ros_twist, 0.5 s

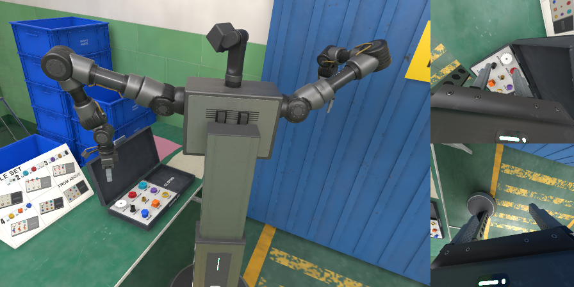R 374 -493 1299, 0 0 -100, -1 -100 0, 110. L 49 505 1051, 0 1 -100, 94 34 0, 47. Base. Camera -997 122 1845, 87 -6 -50, -3 -100 8

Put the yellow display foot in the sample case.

right_twist: {linear: {x: 0.000, y: 0.000, z: 0.000}, angular: {x: 0.00, y: 0.00, z: 0.00}}
right_gripper: {position: 0.110}
left_twist: {linear: {x: 0.107, y: 0.104, z: 0.105}, angular: {x: 0.00, y: 0.00, z: -0.61}}
left_gripper: {position: 0.047}
cmd_vel: {linear: {x: 0.000, y: 0.000}, angular: {z: 0.000}}
